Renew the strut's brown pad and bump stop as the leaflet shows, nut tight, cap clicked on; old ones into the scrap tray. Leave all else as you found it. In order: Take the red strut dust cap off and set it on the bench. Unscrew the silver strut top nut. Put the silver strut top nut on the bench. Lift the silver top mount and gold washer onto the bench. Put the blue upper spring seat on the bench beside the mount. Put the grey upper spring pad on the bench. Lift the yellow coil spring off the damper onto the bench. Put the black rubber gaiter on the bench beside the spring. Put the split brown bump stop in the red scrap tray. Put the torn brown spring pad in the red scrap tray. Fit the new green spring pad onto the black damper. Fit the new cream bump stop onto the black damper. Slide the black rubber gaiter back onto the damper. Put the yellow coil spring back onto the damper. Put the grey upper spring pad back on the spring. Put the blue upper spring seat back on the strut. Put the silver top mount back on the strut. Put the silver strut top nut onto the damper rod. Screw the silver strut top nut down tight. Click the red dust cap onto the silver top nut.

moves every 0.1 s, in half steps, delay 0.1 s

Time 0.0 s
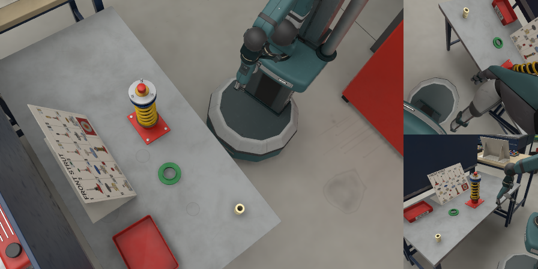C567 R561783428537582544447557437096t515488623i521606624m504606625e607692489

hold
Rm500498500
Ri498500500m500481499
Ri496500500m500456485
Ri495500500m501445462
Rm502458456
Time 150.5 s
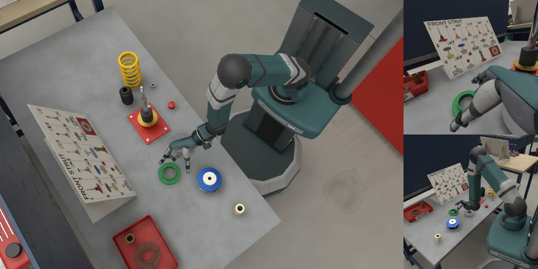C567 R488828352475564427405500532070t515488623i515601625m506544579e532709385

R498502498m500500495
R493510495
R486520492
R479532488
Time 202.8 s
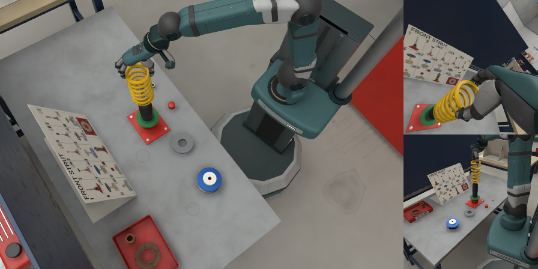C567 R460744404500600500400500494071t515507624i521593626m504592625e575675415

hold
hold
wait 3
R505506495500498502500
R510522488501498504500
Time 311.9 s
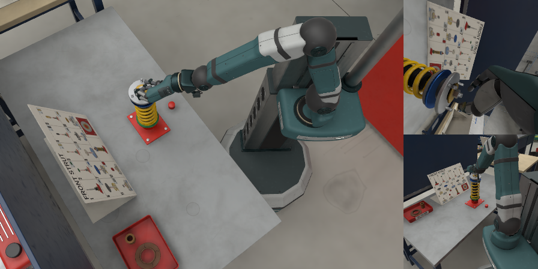C567 R461763403435550558432497427019t515523624i516570625m506543573e583680394

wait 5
R498500502
hold
R500500500
hold
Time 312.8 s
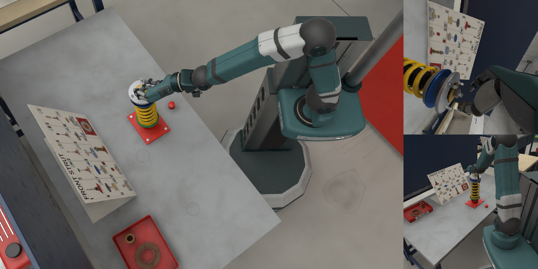C567 R461763403435550558432497427020t515523624i515571625m507544574e583680394

B499500501
B490500509
B475500522
R501500504 B460499533
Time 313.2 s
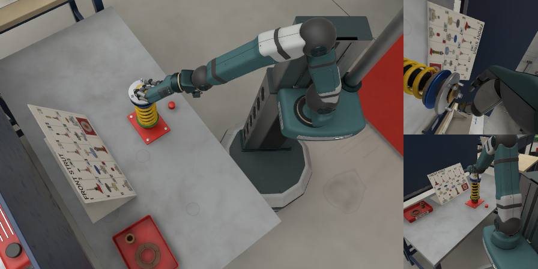C567 R461763402434549557433497426020t515523624i515571625m507544574e583680395

B454499535
B456499534
B468500525
B483500512
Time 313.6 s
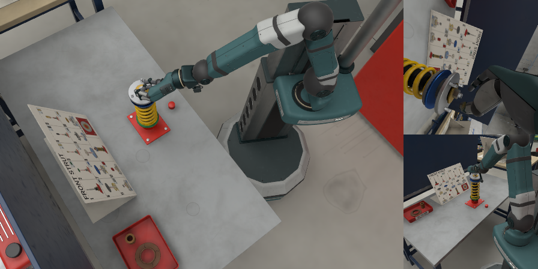C567 R461763403429550550441496420019t515523624i515571625m507544574e583680408

R500500498 B487500510
B477500523
R499500504 B462499537
R499500506 B453499541
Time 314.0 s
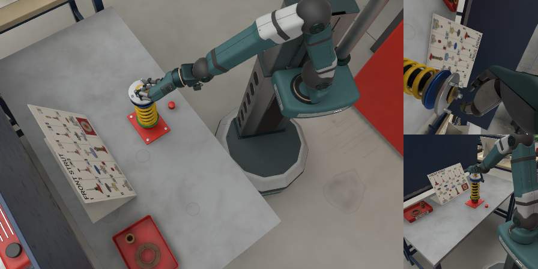C567 R461763402426549546446497416019t515523624i515571625m507544574e582680415

B455499538
B468500528
B485500514
R502500498
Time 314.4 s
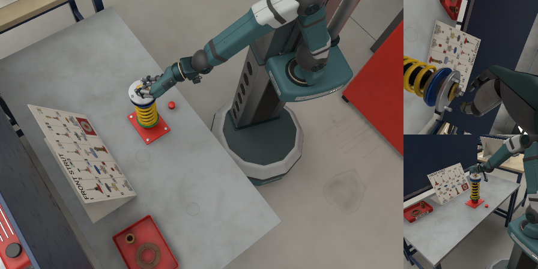C567 R460763404422550538455496411019t515523624i515571625m507544574e580680428

hold
hold
hold
hold
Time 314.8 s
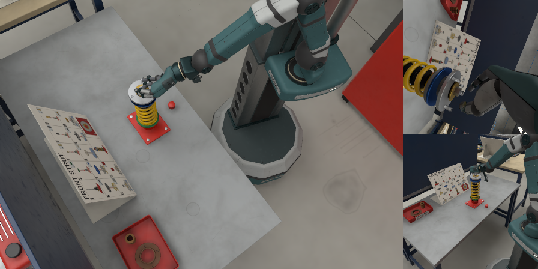C567 R460763404422550538455497411019t515523624i515571625m507544574e580680429

hold
hold
hold
R500502500499500496500
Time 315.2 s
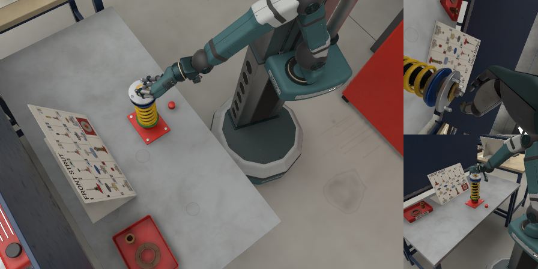C567 R460763404422550537455497411019t515523624i515571625m507544574e580680429

R500504498497502494500
R500504498494504489500
R500506498493504487500
R500512498494504489500
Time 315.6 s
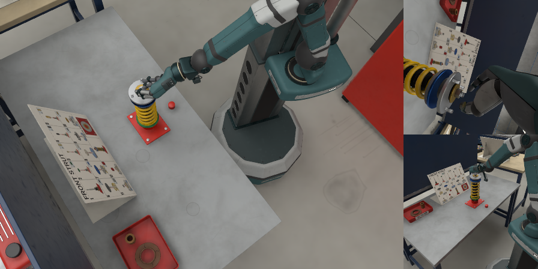C567 R461764404424554537454497411019t515523624i515571625m507544574e580680429

R498520498
R498520500
R500518500500500498500
R502512500
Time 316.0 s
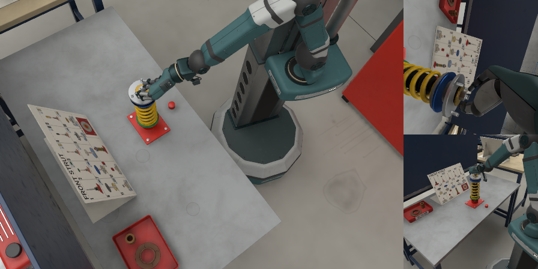C567 R460768403428558537452497412019t515523624i515571625m507544574e578681428

hold
hold
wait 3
R500498502
hold
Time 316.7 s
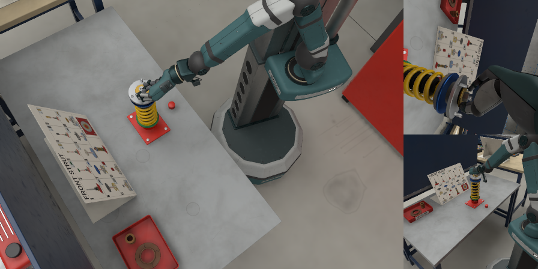C567 R461769403428559537452497412020t515523624i515571625m507544574e577682428

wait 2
Rt500504500i500496500
hold
Rt500504500
Rt500503500i500496500
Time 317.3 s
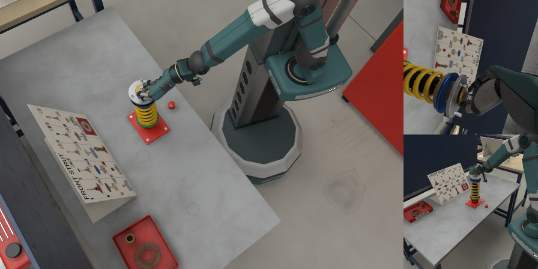C567 R461769404428559537452497412015t515526624i515568625m507544574e578682428

Rt500503500
Rt500503500i500496500
Rt500503500i501496500
Rt500503500
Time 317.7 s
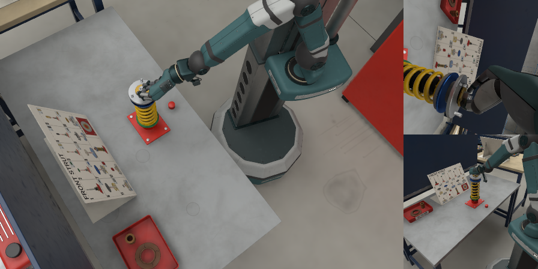C567 R461769404428559537452497412010t515529624i515564625m507544574e578682428

Rt500499500i501496500
Rt500498500
Rt499500500i499500500
Rt501518495i502485494m500500499
Rt504536485i506469484m500500497
Rt506545475i509459474
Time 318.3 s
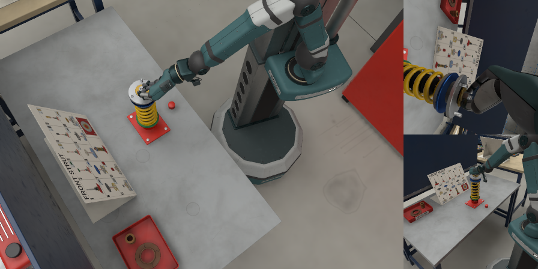C567 R461769404428559537452497412007t515530624i516560625m507544574e578682428

R500500500i509460474m500500497
Rm500500497
Ri509459473m500500497
Rm500500497
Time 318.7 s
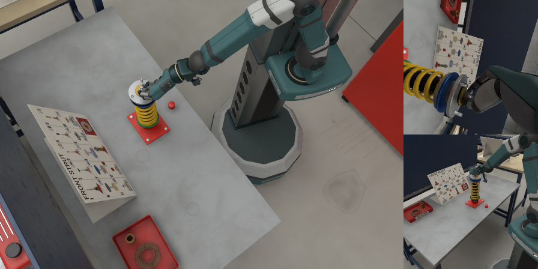C567 R461769404428559537452497412004t515533624i516560624m507544570e577682428

hold
Rm500500497 B504500495
B517500484
B532499470
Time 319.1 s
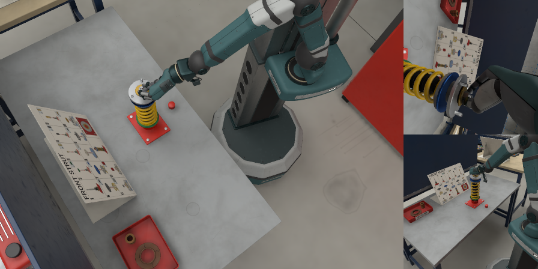C567 R461769404428559538451497413004t515533623i516560624m507544567e578682428

R500500498m500500497 B540499462
R500500498500500500500 B536499465
B522499479
B513500487
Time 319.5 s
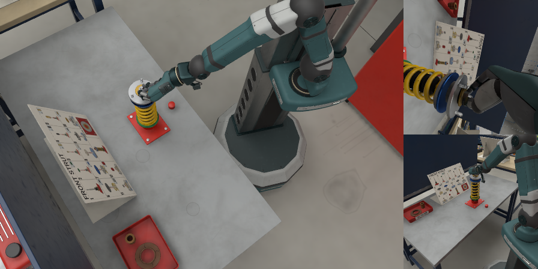C567 R461769404432559544444497417004t514533624i516559624m507544564e579682418

R499500504 B519500484
B532499471
R500500500 B540498463
Rt509543475i509460474m500501499 B535499468
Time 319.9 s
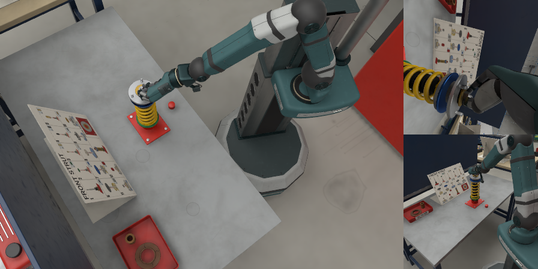C567 R461769404435559547439496421004t514533624i516559624m507544563e580682411

B521499483
R501498504 B513500489
R501498504t510545474i509462476 B520499483
R501500504 B533499470
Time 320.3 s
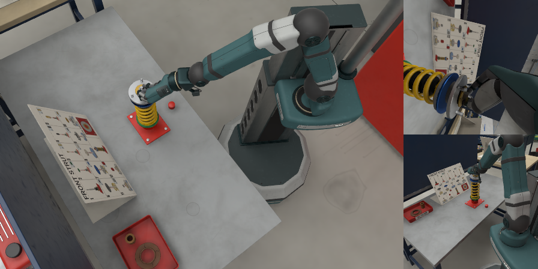C567 R460769403438559551434496425005t513532624i516558624m507545562e580682403

B540498464
B534499469
B520499483
R502498508 B513500489
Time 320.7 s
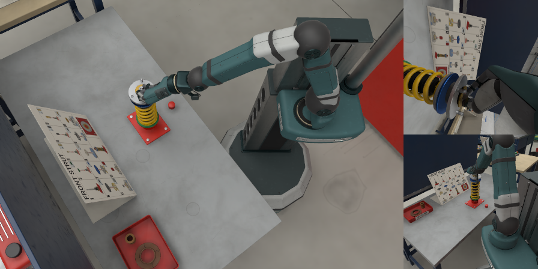C567 R460769403443559557428497431005t512531624i516557623m507545562e579682392

Ri508464477 B521499482
Rt511547472 B534499468
B540498464
Rt512547473i508465478 B533499471
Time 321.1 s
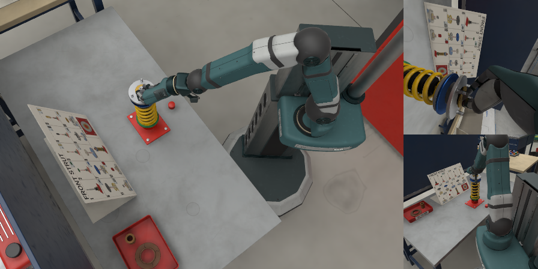C567 R460769403446559560424496435006t512530624i517556623m507545562e578682385

B518499485
hold
Rt514549472i508467480
R505498505
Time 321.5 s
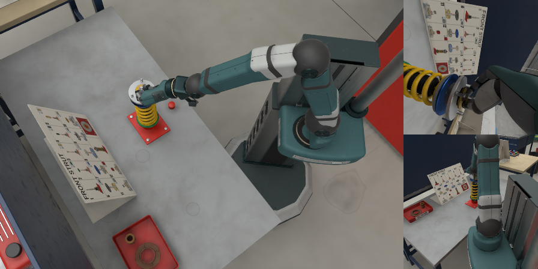C567 R460769403449559563421496439006t511529624i517555623m507545562e577682378

hold
hold
R500500498500500500500t508530489i504480491
R500498498t501503499i501498499
R502494502502500502500t500499500i500502500
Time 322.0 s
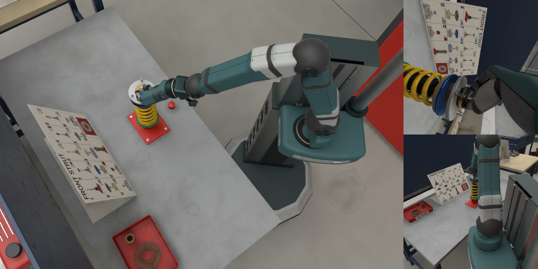C567 R460769402449559563421496439008t511527625i517554623m507545562e577682378

R505488503507498503500t501498499i500505500
R505478505509498506500t502493499i499512501m500500502
R505476505510496508500t503494499i499515502m500500504
R503480506509498506500t503497500i499509502m500498508
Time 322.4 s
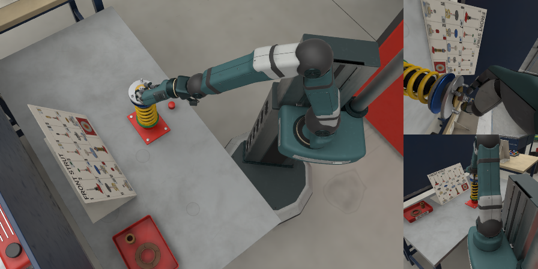C567 R460767402447555564422497438014t512524624i516560623m507545562e578681378

R503484504507498505500t502502500i499504501m500498508
Rm499499507
Ri500501500
Rt501501500
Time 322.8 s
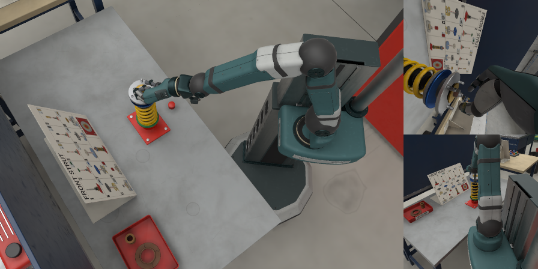C567 R460763403444550566423497436019t515522624i515570625m506543572e580680378

Rm500500502
hold
Rt500501500
hold
hold
hold
R500500498
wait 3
R500484500500500502500
R502466500
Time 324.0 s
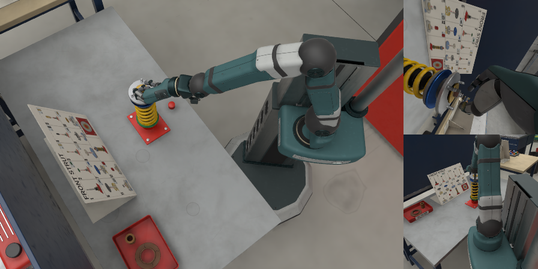C567 R460763403444550566423497436019t515523624i515571625m506543574e580680378

R508442500496502499500
R519432503491504498500t500493500i500507500
R529448505487508496500
R540480507483510495500
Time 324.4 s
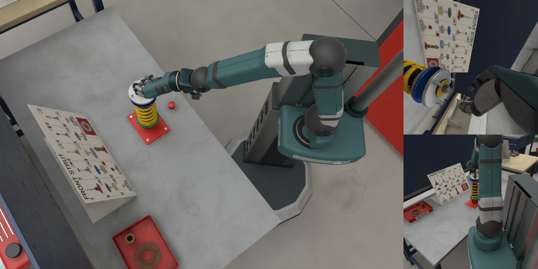C567 R462753403445552565422495438020t515522624i516572625m506543574e587678377

R551518509476514492500
R559546511472518491500
R561564513470520492500
R558572515470522492500
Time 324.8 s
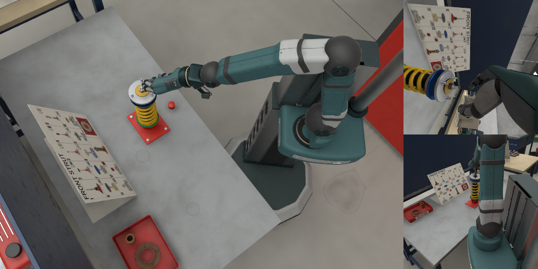C567 R472755404453564561416490447029t515516624i515578625m506543575e594676376

R550576519472522491500
R545576520472524491500
R539574521472524491500
R533572522472524493500
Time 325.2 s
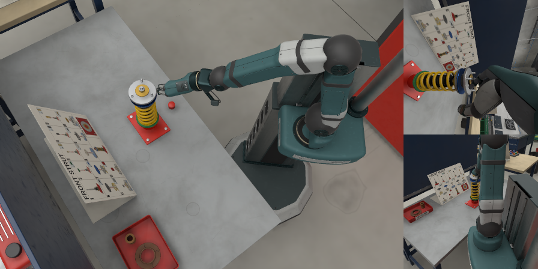C567 R484771407466578552408485463029t515516624i515578625m506543575e593676377

R527572523474526493500
R521572526474526493500
R517574527474526493500
R512572528475526495500
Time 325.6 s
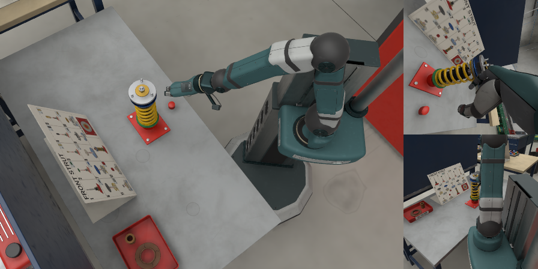C567 R490786411479589541403484484029t515516624i515578625m506543575e586678381

R508572529475528495500
R504570532477528494500
R500572533477528496500
R496572533477528496500
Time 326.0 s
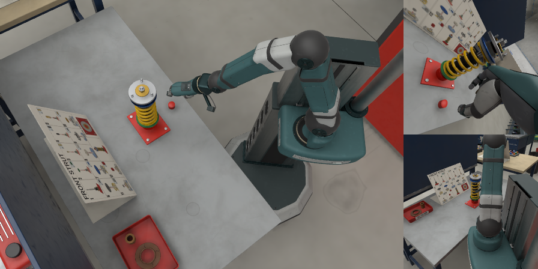C567 R492802416490596527401488506029t515516624i515578625m506543575e576683386

R490572534477528496500
R487572537477528496500
R487570537479528496500
R486566535481526496500
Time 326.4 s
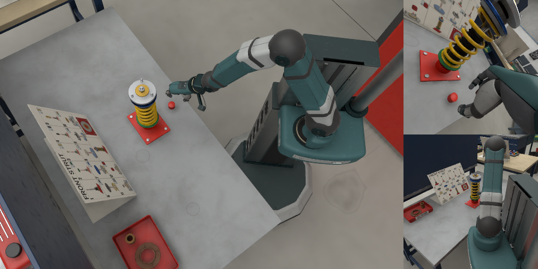C567 R491817423496599512404493527029t515516624i515578625m506543575e565692393

R489550527485520497500
R493534518490514500500
R498516509496508501500
hold
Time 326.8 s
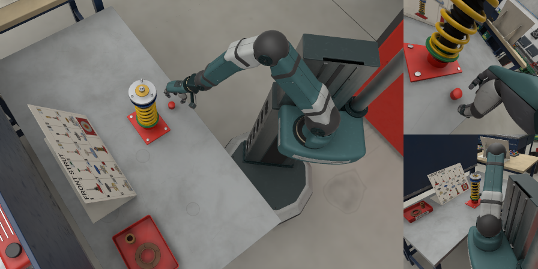C567 R488828427500600501409500542029t515516624i515578625m506543575e557700399

hold
hold
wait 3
R489508494500498500500
R477520488500496498500
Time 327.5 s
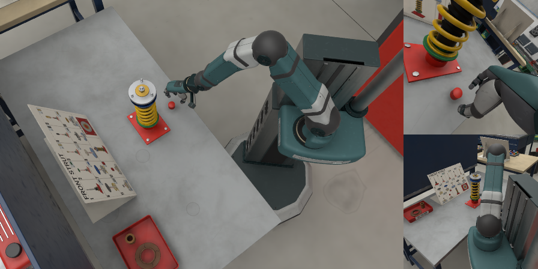C567 R488829428499600500410499543029t515516624i515578625m506543575e557700399

R477534486500494498500
R482540489
R491538494
R495532497
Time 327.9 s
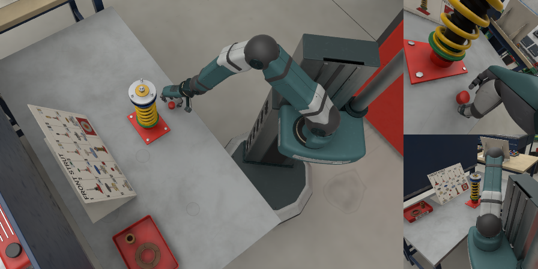C567 R484836426500600500408500540029t515516624i515578625m506543575e552706400

R500520498
R500506500
hold
Rt500505500i500495500
hold
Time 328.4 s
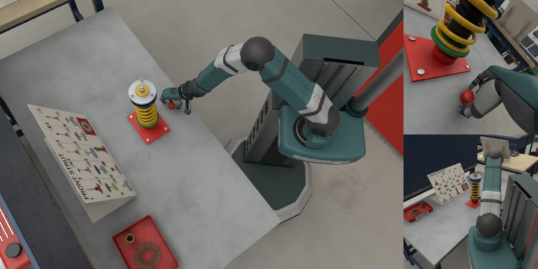C567 R484839425500600500408500540029t515516624i515578625m506543575e550709400

Rt500505500i500495500
Rt500504500i500495500
hold
Rt500503500i500495500
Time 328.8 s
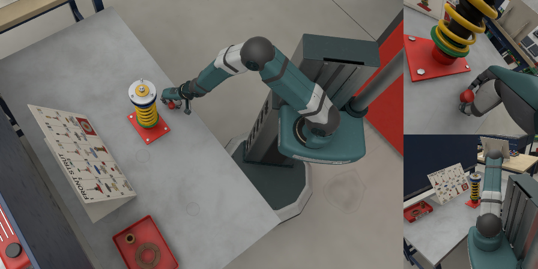C567 R484839426500600500408500540021t515522624i516572625m506543575e550709400

Rt500503500i500495500
Rt500503500
Rt500503500i500495500
Ri500496499
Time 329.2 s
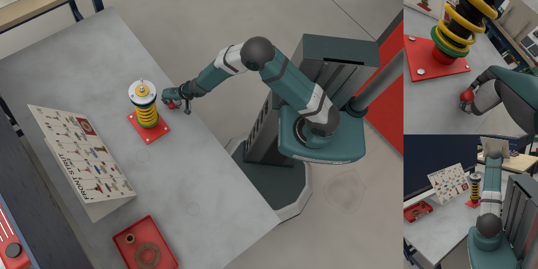C567 R484839426500600500408500540015t515525624i516567626m506543575e550709400

Rt500511497i501488496m500500497
Rt501519494i502481493
Rt502522493i503480493m500500497
Rt502522494m500500497
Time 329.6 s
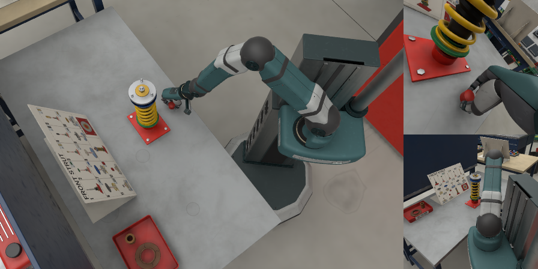C567 R484839426500600500408500540013t515526624i515564625m506543572e550709400

Rm500500497
Ri503480493m500500497
Rm500500497
R500498500
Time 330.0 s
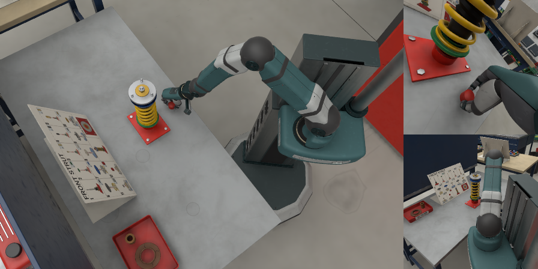C567 R484839425500600500408500540013t515526624i515565625m506543569e550709400

R500484500m500500497
R500462500
R500430500m500500497
R500404498
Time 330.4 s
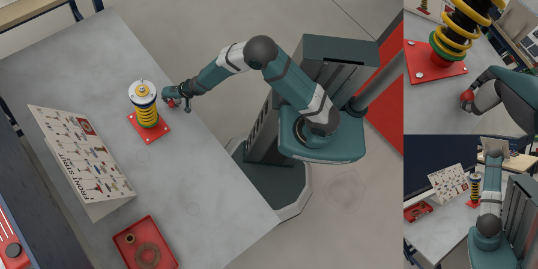C567 R484834426500600500408500540013t515526624i515565625m506543565e552706400

R498388498
R497382496500498500500m500501499
R495382495
R495382493
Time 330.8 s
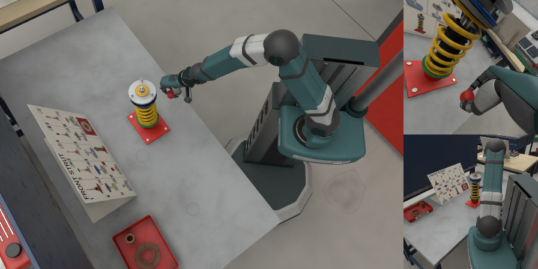C567 R483811425500600500408500540013t515526624i515565625m506544563e563693395

R493384493500498500500
R490384490
R485386487500496498500
R481386483500496498500
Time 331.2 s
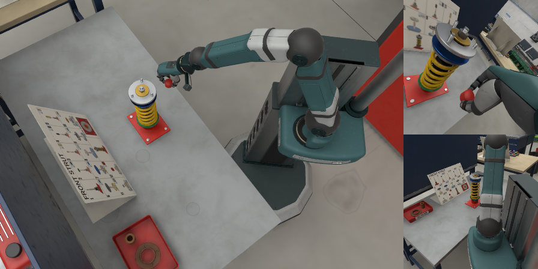C567 R482787423499600500408499538013t515526624i515565625m506544563e575684389

R474388479500494498500
R466392472500492500500
R456408460500490500500
R444428450500488500500
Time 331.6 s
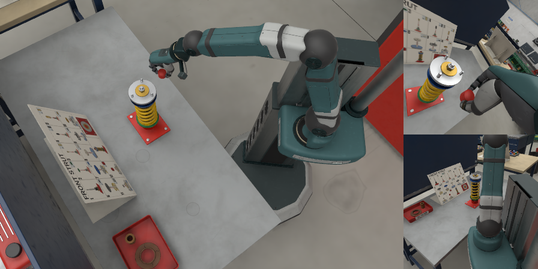C567 R476764419500600500406500534013t515526624i515565625m506544563e582680384

R434466441500486500500
R431498438500486500500
R444516450500488500500
R463518464
